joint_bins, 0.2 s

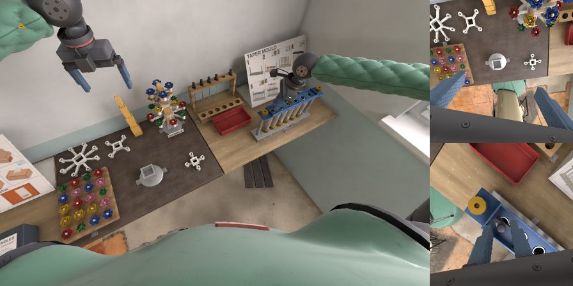R joints 70 67 -90 114 80 -65 -27, 671 -348 228, 7 21 -98, 96 -28 1, 28. L joints 75 60 -67 130 -90 102 -111, 588 251 471, 0 0 -100, 0 -100 0, 110. Torso joints 946. Base. Camera 132 -9 840, 52 -6 -85, -12 -99 0

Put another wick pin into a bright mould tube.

133 126 134 129 128 121 153 64 128 128 128 128 128 128 128 255 128 128 128 128
